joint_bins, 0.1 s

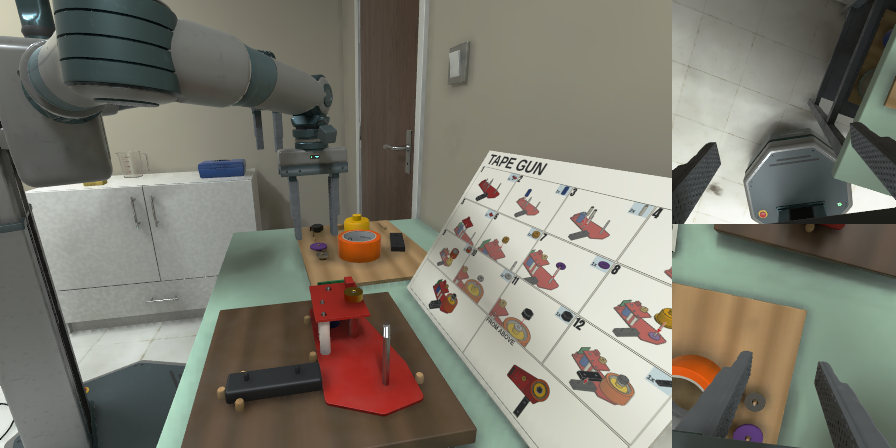R joints 111 88 -117 118 -93 85 142, 424 -532 110, 0 -1 -100, -93 38 0, 62. L joints 97 14 -85 92 -83 96 -101, 589 -12 240, 0 0 -100, 0 -100 0, 128. Torso joints 688. Base. Camera 57 -1098 334, 57 77 -30, 80 -60 -3

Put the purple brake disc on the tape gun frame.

130 117 120 130 128 121 126 124 128 128 128 128 128 128 128 255 128 128 128 128
